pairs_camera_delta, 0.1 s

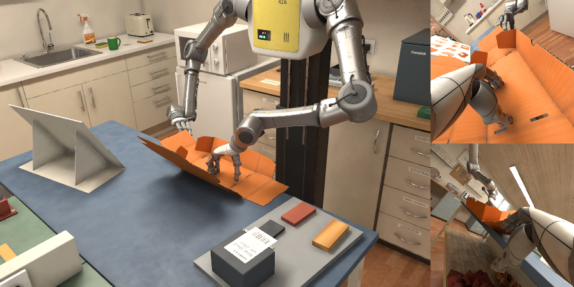R -121 -6 1696, 22 91 -34, 13 -38 -92, 85, tips 10 1 134, 25 102 136, 7 101 136, -11 102 131. L 42 110 1411, 4 89 45, 80 23 -55, 75, tips 11 -6 134, 24 -97 136, 6 -97 135, -12 -98 131. Base. Camera 1592, -6 -89 -45

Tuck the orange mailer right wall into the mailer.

R: position x=-6 y=-28 z=-36 rotation rx=+3.5 ry=-4.0 rz=-1.3 grip=+10 thumb thumb_x=-1 thumb_y=-5 thumb_z=+0 index index_x=+0 index_y=+5 index_z=+0 middle middle_x=+0 middle_y=+8 middle_z=-1 ring ring_x=+0 ring_y=+5 ring_z=+0 | L: position x=+1 y=+9 z=+6 rotation rx=+0.8 ry=+0.1 rz=+0.1 grip=-15 thumb thumb_x=+2 thumb_y=-11 thumb_z=+0 index index_x=+1 index_y=+1 index_z=+0 middle middle_x=+1 middle_y=-2 middle_z=+1 ring ring_x=+0 ring_y=-1 ring_z=+0 | base forward=+0 left=+0 turn_left=+0.0
